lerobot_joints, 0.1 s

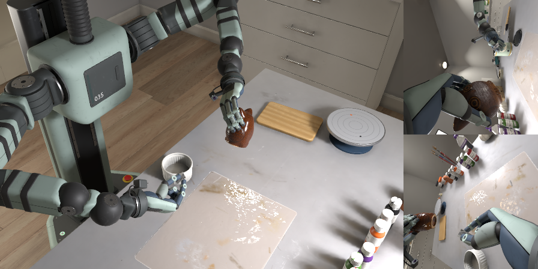R joints 93 65 83 101 22 -34 25, 517 -135 919, -17 98 6, 69 17 -70, 0, tips 12 30 104, 13 47 105, 6 37 61, -9 34 54. L joints 127 50 50 118 -8 10 -111, 556 59 981, 75 -31 -59, -7 84 -54, 67, tips 12 3 105, 18 -78 106, 3 -76 106, -10 -73 102. Torso joints 580. Camera 965 -652 1679, -45 60 -67, 80 60 1
{"right_j1.pos": 93.1, "right_j2.pos": 65.2, "right_j3.pos": 83.3, "right_j4.pos": 101.3, "right_j5.pos": 22.2, "right_j6.pos": -33.7, "right_j7.pos": 25.0, "right_grip.pos": 0, "right_thumb_x.pos": 12.4, "right_thumb_y.pos": 30.1, "right_thumb_z.pos": 104.2, "right_index_x.pos": 13.4, "right_index_y.pos": 47.4, "right_index_z.pos": 105.5, "right_middle_x.pos": 5.6, "right_middle_y.pos": 36.6, "right_middle_z.pos": 60.6, "right_ring_x.pos": -8.7, "right_ring_y.pos": 34.3, "right_ring_z.pos": 53.8, "left_j1.pos": 126.6, "left_j2.pos": 49.8, "left_j3.pos": 49.7, "left_j4.pos": 117.6, "left_j5.pos": -8.5, "left_j6.pos": 9.8, "left_j7.pos": -110.8, "left_grip.pos": 83, "left_thumb_x.pos": 11.5, "left_thumb_y.pos": 2.9, "left_thumb_z.pos": 105.3, "left_index_x.pos": 17.6, "left_index_y.pos": -77.7, "left_index_z.pos": 105.9, "left_middle_x.pos": 3.2, "left_middle_y.pos": -75.7, "left_middle_z.pos": 105.8, "left_ring_x.pos": -10.5, "left_ring_y.pos": -73.3, "left_ring_z.pos": 101.9, "t1.pos": 580.3}

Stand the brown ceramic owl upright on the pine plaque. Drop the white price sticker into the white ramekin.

{"right_j1.pos": 96.3, "right_j2.pos": 64.0, "right_j3.pos": 81.4, "right_j4.pos": 102.7, "right_j5.pos": 24.9, "right_j6.pos": -32.2, "right_j7.pos": 17.3, "right_grip.pos": 0, "right_thumb_x.pos": 12.8, "right_thumb_y.pos": 31.4, "right_thumb_z.pos": 104.1, "right_index_x.pos": 13.3, "right_index_y.pos": 45.9, "right_index_z.pos": 104.6, "right_middle_x.pos": 5.6, "right_middle_y.pos": 36.6, "right_middle_z.pos": 61.0, "right_ring_x.pos": -8.6, "right_ring_y.pos": 33.8, "right_ring_z.pos": 54.3, "left_j1.pos": 129.7, "left_j2.pos": 53.3, "left_j3.pos": 47.3, "left_j4.pos": 118.9, "left_j5.pos": -4.9, "left_j6.pos": 9.1, "left_j7.pos": -111.5, "left_grip.pos": 64, "left_thumb_x.pos": 11.3, "left_thumb_y.pos": -24.1, "left_thumb_z.pos": 106.3, "left_index_x.pos": 17.2, "left_index_y.pos": -62.2, "left_index_z.pos": 106.1, "left_middle_x.pos": 2.7, "left_middle_y.pos": -63.2, "left_middle_z.pos": 104.4, "left_ring_x.pos": -10.5, "left_ring_y.pos": -73.1, "left_ring_z.pos": 101.9, "t1.pos": 580.3}
